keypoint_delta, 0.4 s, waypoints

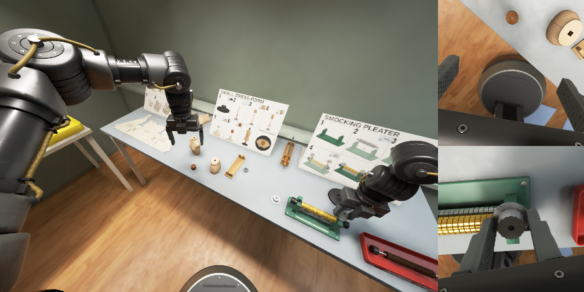R 454 547 213, 0 100 0, 93 0 -36, 36. L -132 411 454, 0 100 0, 100 0 -2, 110. Base. Camera 1400, 0 69 72, 100 0 0

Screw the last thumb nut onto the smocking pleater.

R500500499503499454498499547 L500500500 B500500500
